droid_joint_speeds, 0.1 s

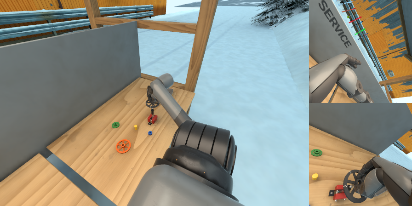R joints -12 33 36 112 32 -80 9, 397 -611 197, 0 0 -100, 87 -50 0, 16, tips 17 27 123, 25 59 125, 6 60 124, -13 40 59. L joints 10 61 35 121 98 -59 99, 532 320 628, 31 -95 10, -92 -27 30, 96, tips 17 13 122, 29 -106 123, 6 -107 125, -18 -107 121. Torso joints 781. Base. Head -62 41. Camera 90 -74 705, 36 -67 -65, -88 -47 0

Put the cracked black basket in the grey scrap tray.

[0.11, 0.06, 0.10, -0.18, -0.37, 0.29, 0.21, 0.99, -0.008, 0.010, -0.007, 0.000, 0.000, 0.000, 0.000, 0.000, 0.000, 0.000, 0.005, -0.012, 0.00, 0.00, 0.00, 0.01, 0.00, 0.00, 0.01, 0.00, 0.000, 0.000, 0.000, 0.000, 0.000, 0.000, 0.000, 0.000, 0.000, 0.000, 0.000, 0.000, 0.000, 0.000, 0.000, 0.00, 0.00, 0.00]
